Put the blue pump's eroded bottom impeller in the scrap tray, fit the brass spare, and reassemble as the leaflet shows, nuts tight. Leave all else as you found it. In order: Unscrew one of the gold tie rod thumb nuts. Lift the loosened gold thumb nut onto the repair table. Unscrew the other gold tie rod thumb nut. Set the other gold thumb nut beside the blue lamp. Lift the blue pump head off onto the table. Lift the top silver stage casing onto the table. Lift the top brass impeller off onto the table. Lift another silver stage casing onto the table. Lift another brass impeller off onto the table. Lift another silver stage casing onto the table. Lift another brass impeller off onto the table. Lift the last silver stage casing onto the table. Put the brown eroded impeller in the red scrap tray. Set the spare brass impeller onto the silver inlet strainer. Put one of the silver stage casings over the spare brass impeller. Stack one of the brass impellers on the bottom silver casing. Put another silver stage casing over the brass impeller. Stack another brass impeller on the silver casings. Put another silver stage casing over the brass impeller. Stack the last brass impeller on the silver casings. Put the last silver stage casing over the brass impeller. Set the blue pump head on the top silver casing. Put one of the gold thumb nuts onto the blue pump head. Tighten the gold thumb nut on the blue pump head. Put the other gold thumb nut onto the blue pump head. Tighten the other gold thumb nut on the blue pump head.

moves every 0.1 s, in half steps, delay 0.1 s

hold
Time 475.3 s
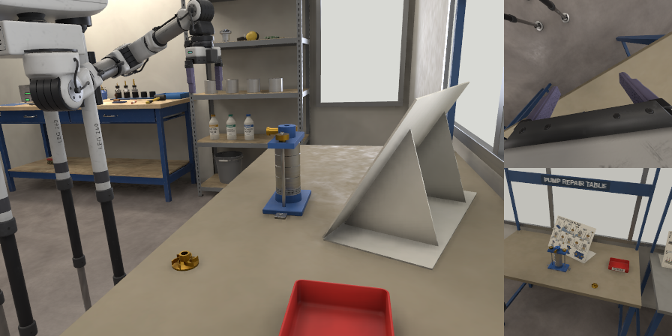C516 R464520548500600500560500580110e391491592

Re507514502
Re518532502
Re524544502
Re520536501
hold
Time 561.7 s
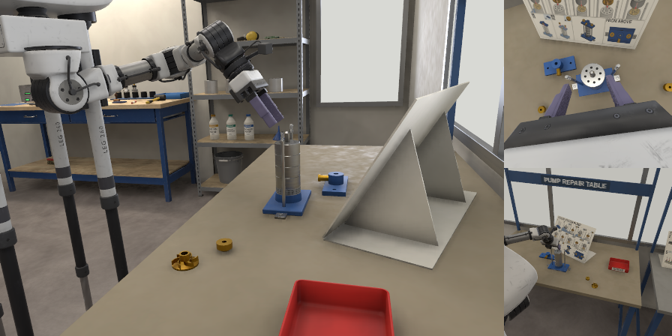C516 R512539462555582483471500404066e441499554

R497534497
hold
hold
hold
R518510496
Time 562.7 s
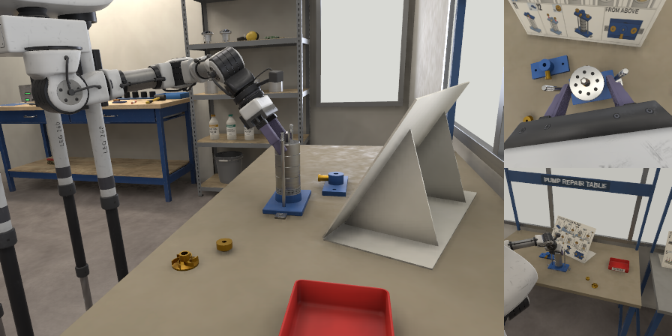C516 R519550459555582483471500404066e446505550

hold
R500500500500500500482
hold
hold
hold
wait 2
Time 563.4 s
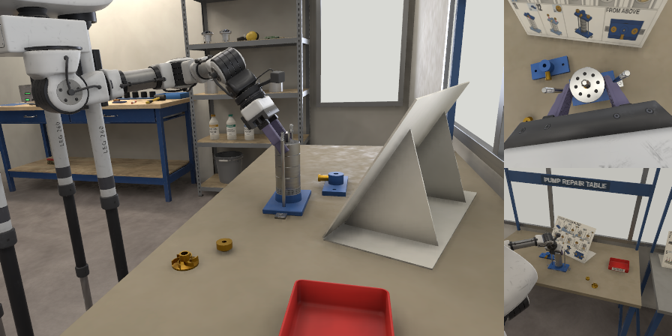C516 R519550459555582483471500404057e446505550

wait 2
R500468500e497474499
R500436500e497460497
R499416498
R497410492
R488418466
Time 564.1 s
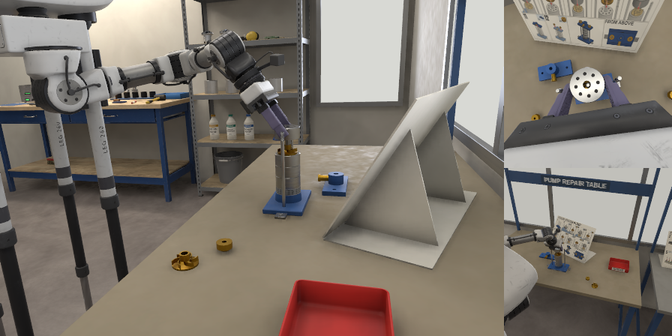C516 R519536459555582483471500404057e446496549

R477436438
R469474416e533464445
R467510406e539478439
R469542409e541500438
R472562419e539514443
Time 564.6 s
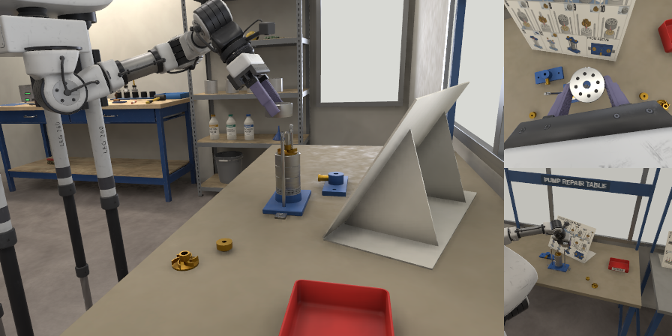C516 R512528439555582484471500404057e455489534

R475580432
R481590447
R485600461
R490604472
R493608481e515550482
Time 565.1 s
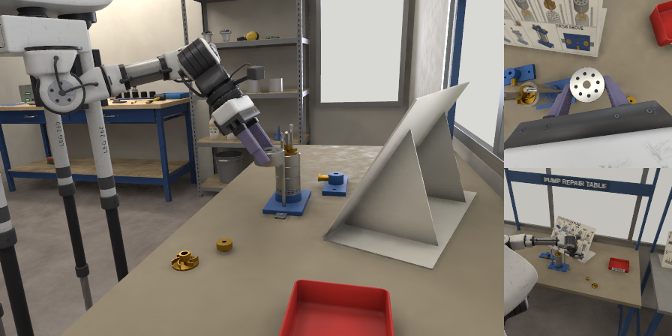C516 R506553424555582484471500404057e463501523

R496606489
R498594494
R497578499
R498554501
R500534500500500500513
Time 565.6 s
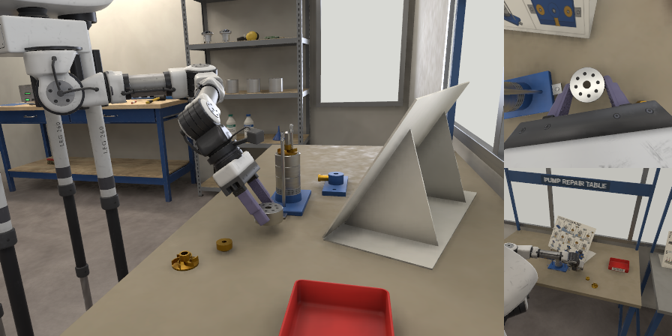C516 R505578422555582483471500404057e465513520

R500516500
hold
hold
hold
hold
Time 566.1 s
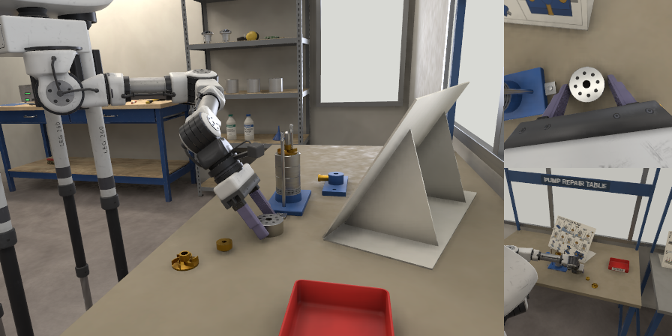C516 R505581422555582483471500404070e465514520

R500472500
R500440500500500500486
R499418503
R497406503
R496400506e491438510
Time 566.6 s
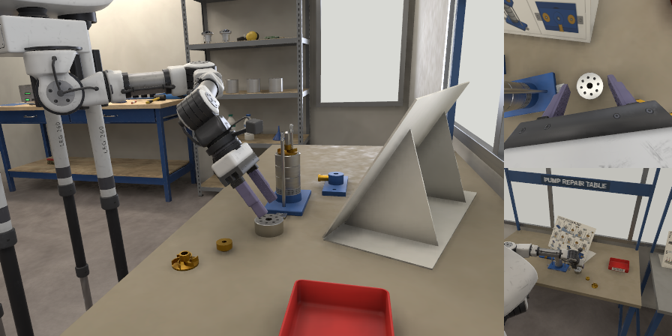C516 R505565422555582483471500404057e464506522

R491400510
R484406521
R477418536
R478450561
R484482585
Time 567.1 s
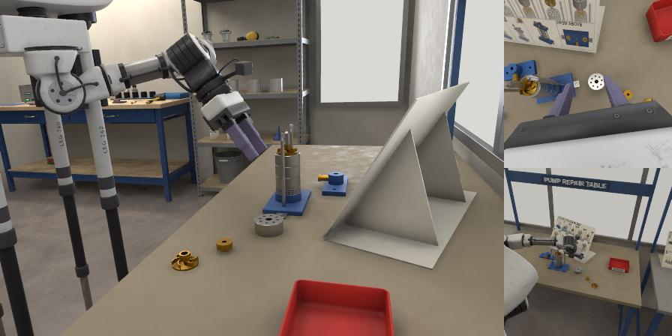C516 R501542431555582483471500404056e458494531

R507498593e448504583
R528502594e447506575
R542504591e450512566
R546508585
R537516565
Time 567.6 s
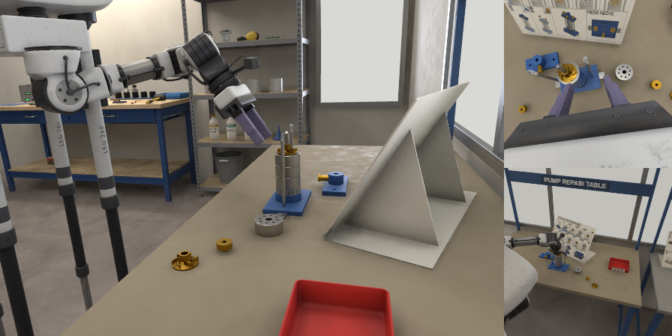C516 R508543455555582483471500404056e444497550

R525522544
R512518521
hold
hold
hold
R517508494
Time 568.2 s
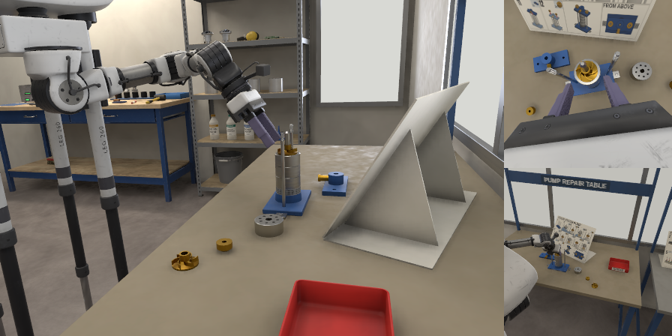C516 R511546461555582483471500404056e441500554

R534516489
R541522489
R537520491
R521510494
hold
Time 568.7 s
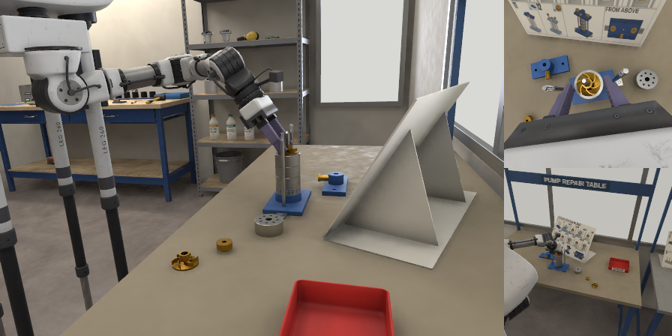C516 R520550459554582483471500404056e446503549

R500500500
R500500500500500500478
hold
hold
hold
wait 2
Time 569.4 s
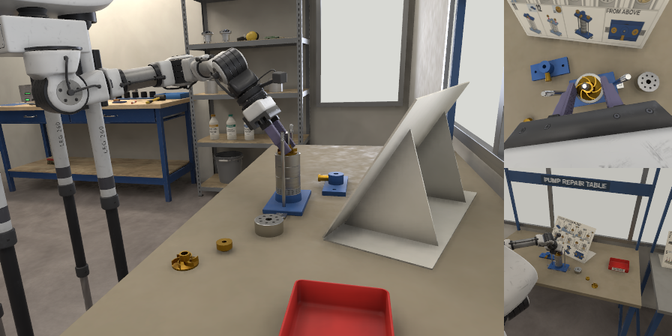C516 R520550459555582483471500404045e446503549

hold
hold
R500470500e497478499
R500438500e497464497
R498418501e496458495
R497410499e495454493
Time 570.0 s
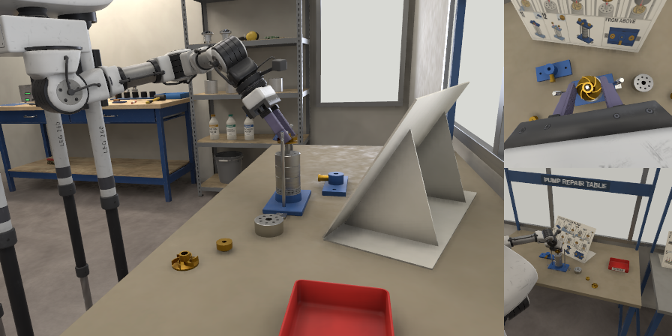C516 R520539459555582484471500404045e446496549

R493402492e496450489
R482404481e498450484
R459432460e503458480
R437468438e511466472
R426498427e517474466
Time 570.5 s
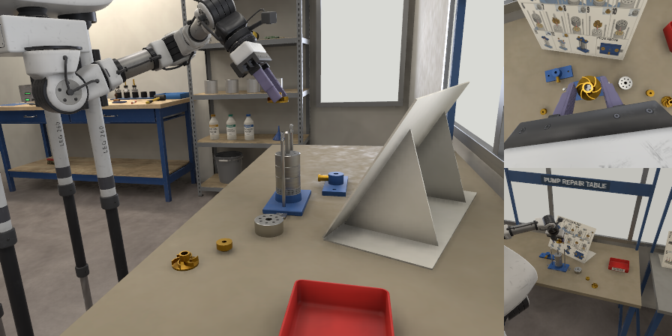C516 R511519450555582484471500404045e446484544

R426518427e520480463
R429536430500500500500
R433550433
R439564439
R449576448e532514454
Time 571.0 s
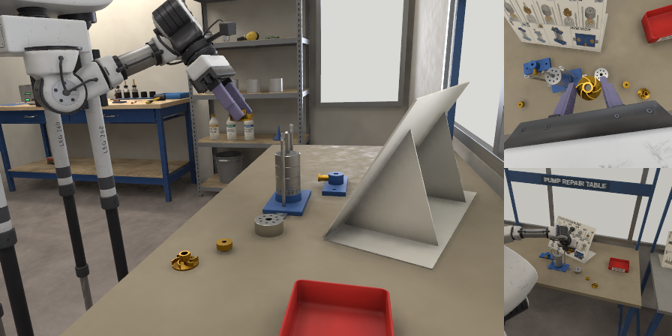C516 R492530432555582484472500404045e454483532

R457588458e531522457
R464594466e530532461
R473600474e529542468
R480604480e527548469
R486604486
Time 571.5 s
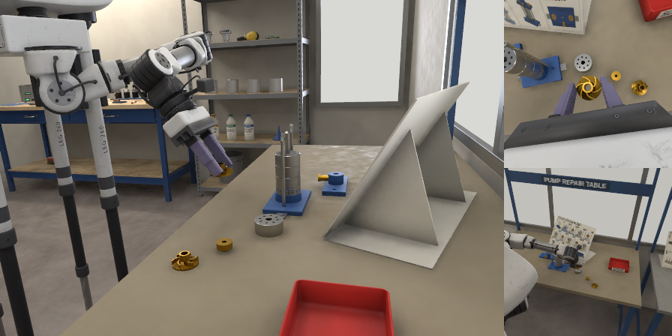C516 R483557423555582484471500404045e462492522

R490602491
R494592496
R499576498
R500554500
R498532501500500500513
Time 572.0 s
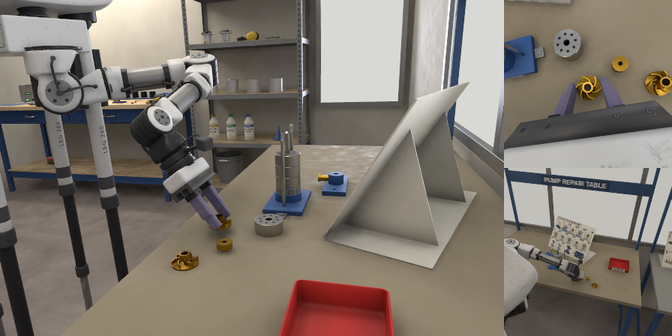C516 R482580422555582484471500404045e465506518

R498514501
R500504500
hold
hold
hold
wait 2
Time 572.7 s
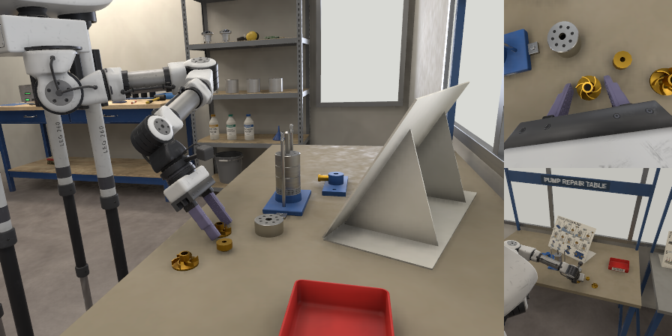C516 R482581422555582484471500404058e466507517

R501470502
R503438503500500500508
R505416509
R513408519
R526410535e469442548
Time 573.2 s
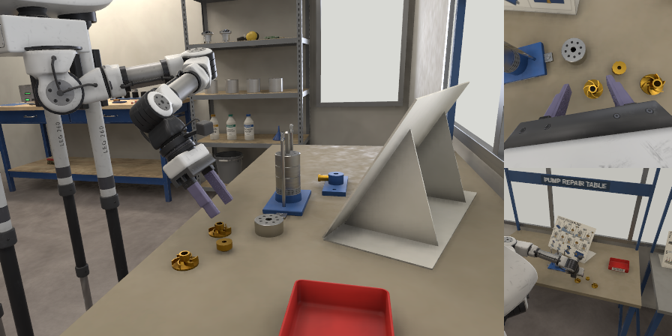C516 R484565424555582484471500404066e463497522

R536420551e459448562
R546438566
R553454574
R558470581
R561482584
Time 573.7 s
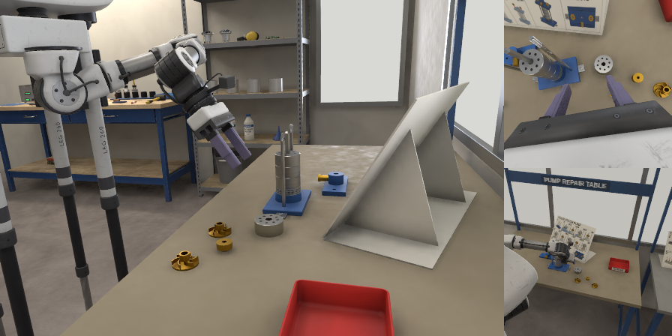C516 R496549442555582484471500404066e450489541

R561494584e453504558
R558502581e457506550
R545516564
R531524544
R515516522
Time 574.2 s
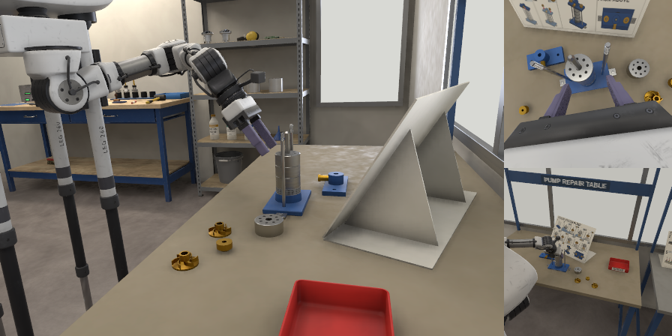C516 R510551461555582483471500404066e441493553

R505506507
hold
hold
R517510494
R534518489
R540520487
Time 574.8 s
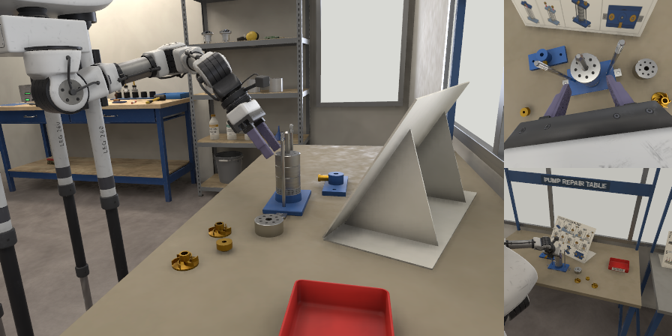C516 R513553461555582484471500404066e443495551

R534518489
R519512495
hold
hold
R500498500500500500482
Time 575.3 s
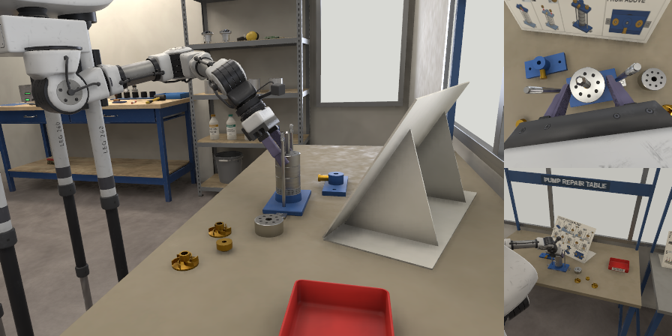C516 R519556459555582484471500404066e446497549

hold
hold
hold
hold
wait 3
R500470500
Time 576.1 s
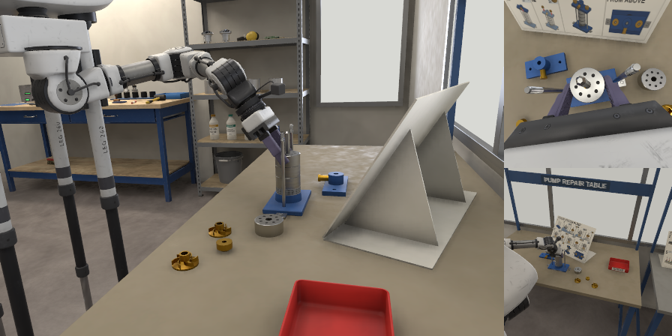C516 R519556459555582484471500404057e446497549

R500440500e491462499
R499422498
R500412500
R500406504
R501408515e480460503
